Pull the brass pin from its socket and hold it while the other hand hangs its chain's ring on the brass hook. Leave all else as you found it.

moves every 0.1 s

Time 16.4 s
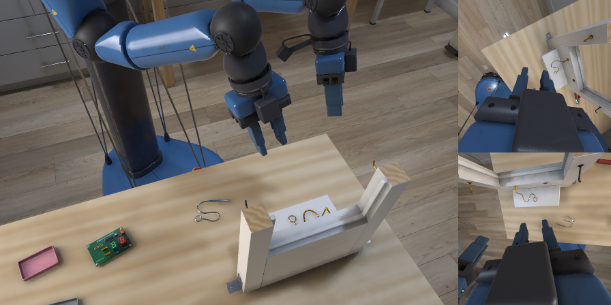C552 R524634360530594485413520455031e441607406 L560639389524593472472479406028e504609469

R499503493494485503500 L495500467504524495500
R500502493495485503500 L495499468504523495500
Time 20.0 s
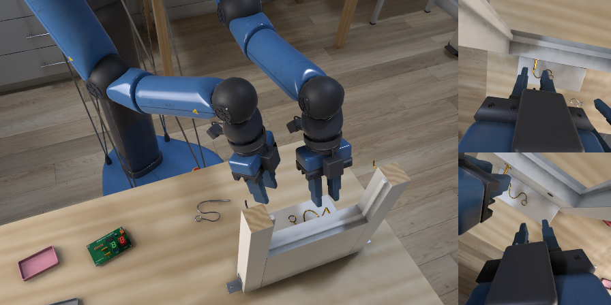C552 R524663352529594482453498412031e442630403 L555669351518593468406506466028e511614442

L502514494
L502512496
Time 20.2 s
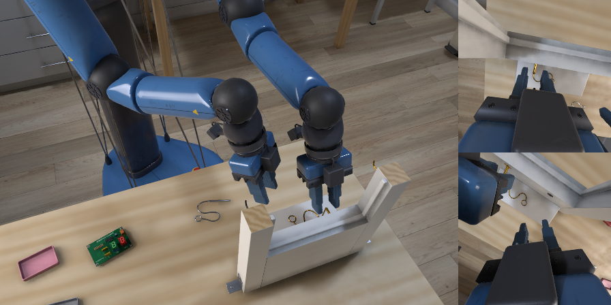C552 R524663352529594483453498412031e442630403 L556672349518593469406506466028e511612440

L502509497
L501505499
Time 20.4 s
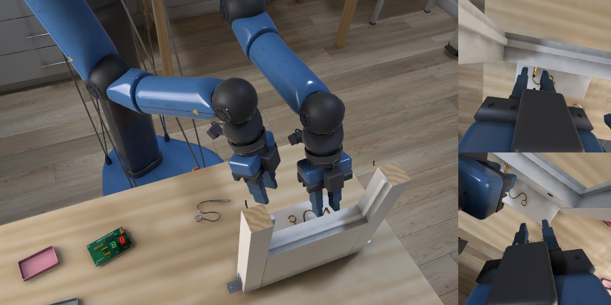C552 R524663352529594482453498412031e442630403 L556674349518593469406506466028e512611439

hold
hold
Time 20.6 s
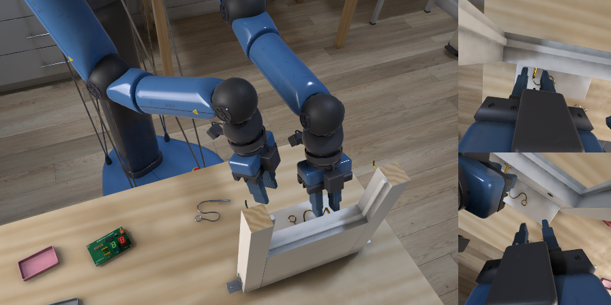C552 R524663352529594482453498412031e442630403 L556675348518593468406506466028e512611439

L499500500500500501472
hold
